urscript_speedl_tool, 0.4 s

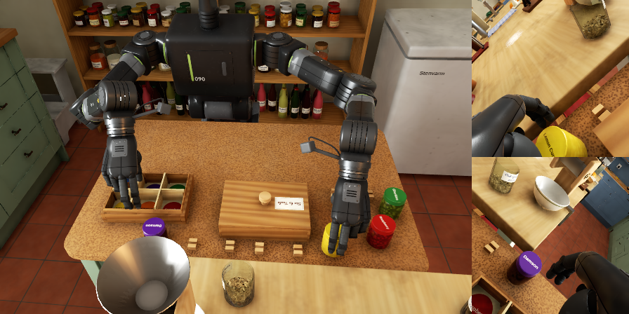R -256 613 592, 0 100 0, 6 0 -100, 73, tips 15 3 125, 24 91 126, 6 91 126, -10 40 66, -21 39 60. L 203 668 498, 0 100 0, 22 0 98, 73, tips 15 -3 124, 24 -91 125, 6 -91 125, -10 -40 66, -21 -39 60. Base. Camera 1590, -2 66 75, 100 3 0

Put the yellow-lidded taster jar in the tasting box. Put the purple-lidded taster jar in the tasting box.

speedl(in_tool([0.057, 0.109, 0.021, 0.00, 0.00, 0.00]), a=5) # right
rq_move(60) # right
set_thumb([0.000, 0.000, 0.000]) # right
set_index([0.000, 0.000, 0.000]) # right
set_middle([0.000, 0.000, 0.000]) # right
set_ring([0.000, 0.000, 0.000]) # right
set_little([0.000, 0.000, 0.000]) # right
speedl(in_tool([0.000, 0.000, 0.000, 0.00, 0.00, 0.00]), a=5) # left
rq_move(61) # left
set_thumb([0.000, 0.000, 0.000]) # left
set_index([0.000, 0.000, 0.000]) # left
set_middle([0.000, 0.000, 0.000]) # left
set_ring([0.000, 0.000, 0.000]) # left
set_little([0.000, 0.000, 0.000]) # left
set_base([0.000, 0.000, 0.000])
